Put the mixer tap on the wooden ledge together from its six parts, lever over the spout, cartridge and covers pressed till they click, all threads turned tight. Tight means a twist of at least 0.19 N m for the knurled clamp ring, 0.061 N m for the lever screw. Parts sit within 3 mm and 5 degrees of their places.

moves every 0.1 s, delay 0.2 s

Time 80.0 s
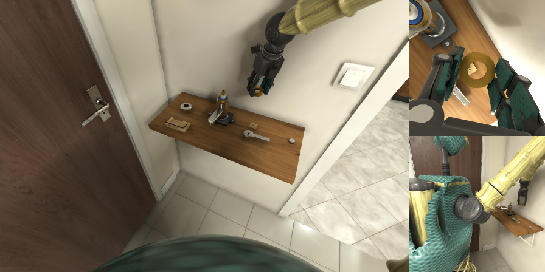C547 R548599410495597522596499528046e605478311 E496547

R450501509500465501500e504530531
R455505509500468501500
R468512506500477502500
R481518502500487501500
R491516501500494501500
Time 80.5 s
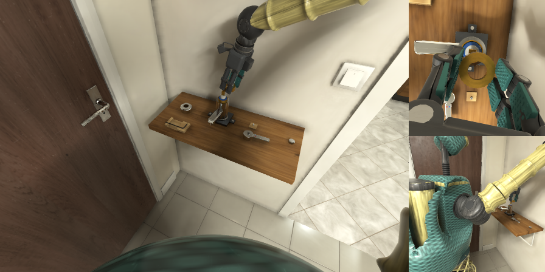C547 R524598415484598515563499577046e607493326 E496547

R497511500
R500506499
hold
hold
hold
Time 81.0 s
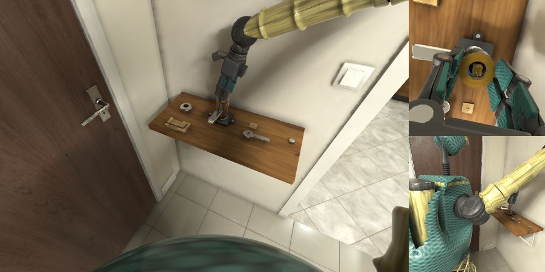C547 R519605416480597512553500585046e606498331 E496547

R499505500
R499509500501500500500
R499510500
R500508500
R500506500
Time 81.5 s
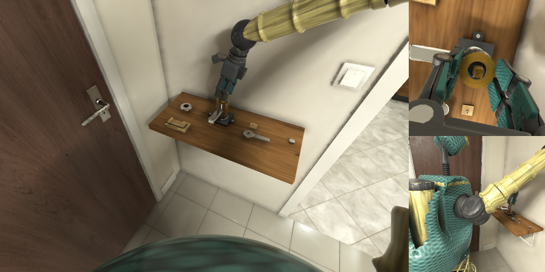C547 R519607416481597512553500585046e605498332 E496547

R500505500500503500500
R499503499500520500500e483486496
R498502498500538500500
R497502498500546500500
R497501499499549499500e433461489
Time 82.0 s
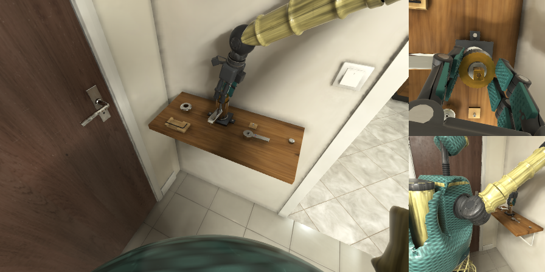C547 R519610416482597515564500577046e601496332 E496547

R497501499499550499500
R497501499499552500500
R497501499500552500500e424483491
R497501500500552499500
R497501500500552500500
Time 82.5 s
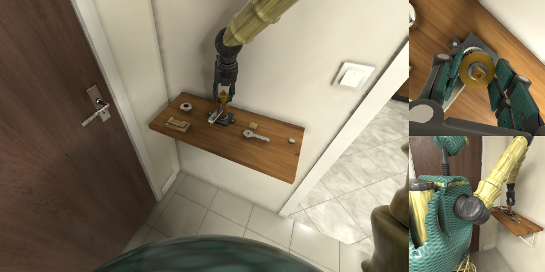C547 R518610415504597523599500484046e565476325 E496547

R497501501500552499500e439505497
R497501501500552499500
R497501501500551499500
R497501501500546499500e463513504
R498501501501537499500
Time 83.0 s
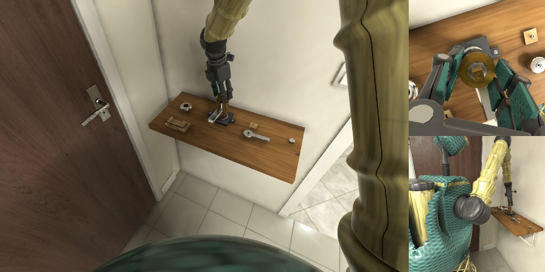C547 R518610416520597511549500413046e532476323 E496547

R498501501501522500500
R498501500501509500500
hold
hold
R497501500500500500516
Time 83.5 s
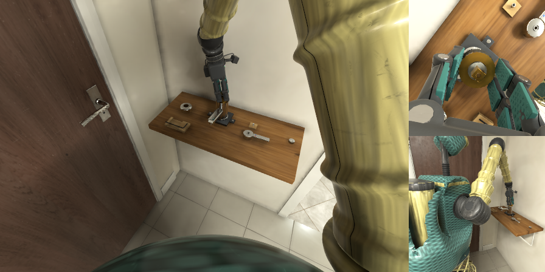C547 R518610416524597498494499400046e519481324 E496547

hold
R498501500
R500500500501500501500
R501500499501493501500
R502499499500472503500
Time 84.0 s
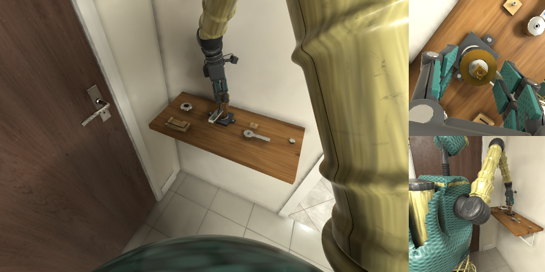C547 R517610416524597498494499400063e519481325 E496547

R502498499498453506500e553485501
R502499498497446506500e568489505
R503501499497446506500
R501502500495446505500
R500501500494446504500e571516515
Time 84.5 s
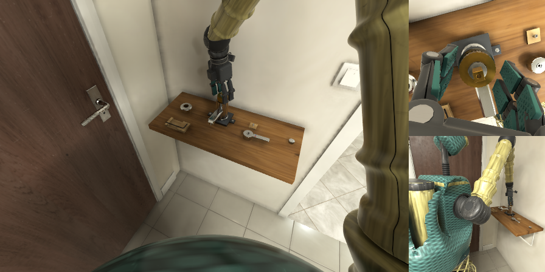C547 R517610416513599509562499421062e538476325 E496547

R501501500494446503500
R502501501494446502500e558528517
R500501501494445500500
R499501501495445499500e537529517
R499501500497446499500
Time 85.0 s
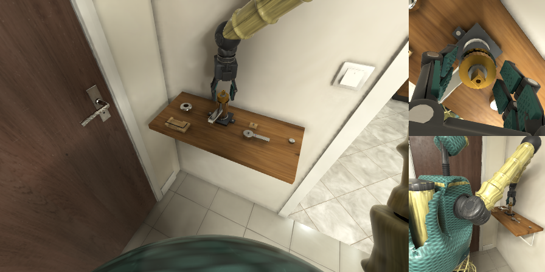C547 R518610416500600505600500504062e574485333 E496547

R500501500499446500500
R500501499499445500500e527524508
R499500500500446500500
R499501500500446501500e522523507
R499500499500446501500
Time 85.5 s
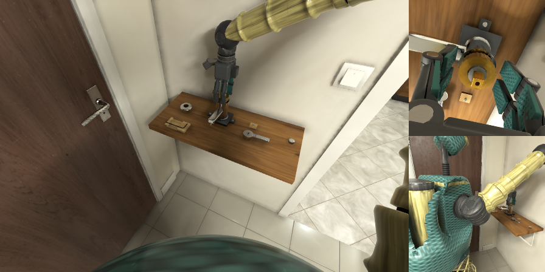C547 R518611416500600500536500593062e592499339 E496547

R500500499500447500500e517521506
R500500500500448500500
R499500500500448500500e514520505
R499500500500448500500
R500500499499448500500
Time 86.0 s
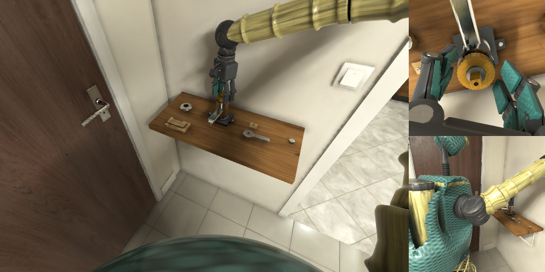C547 R518611416500600500447500585062e602511342 E496547

R500500500500449500500e511517504
R499501500500455501500
R500500500500465501460
R500500499500480500460
R499500499500493500460
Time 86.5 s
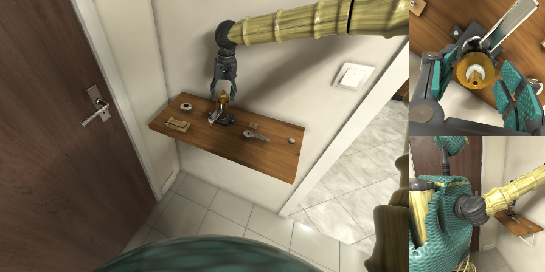C547 R518611416500600500400500505062e608520345 E496547

R498500499500499500490
R498500499500503500490
R498500499500520500490e497497500
R498500499500540500500
R498500499500550500500e491485497
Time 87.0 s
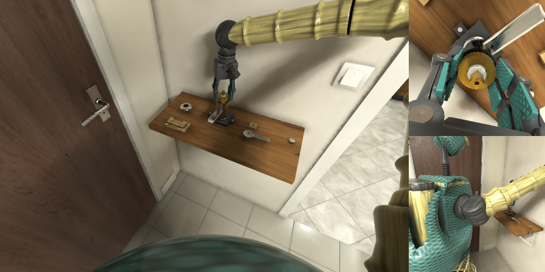C547 R518611416500600500400500491047e609521345 E496547

R498500499500552499500
R498500499500553500500e488483496
R498500499500554500500
R498500499500554499500e485481496
R498500499500554499500
